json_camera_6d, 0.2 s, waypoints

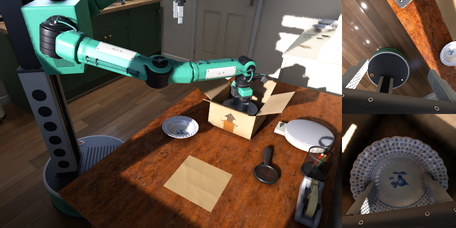R 320 -28 1087, 6 82 57, 16 55 -82, 85. L 33 -451 1095, -1 83 56, 16 56 -81, 110. Camera 1418, 0 -83 -56
{"right": {"position": [0.320, -0.028, 1.087], "rotation": [0.984, -0.145, 0.099, 0.163, 0.553, -0.817], "gripper": 0.085}, "left": {"position": [0.033, -0.451, 1.095], "rotation": [0.987, -0.087, 0.136, 0.161, 0.557, -0.815], "gripper": 0.110}}

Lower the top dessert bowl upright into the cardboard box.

{"right": {"position": [0.320, -0.008, 1.100], "rotation": [0.984, -0.147, 0.097, 0.163, 0.553, -0.817], "gripper": 0.110}, "left": {"position": [0.033, -0.451, 1.095], "rotation": [0.987, -0.087, 0.136, 0.161, 0.556, -0.815], "gripper": 0.110}}
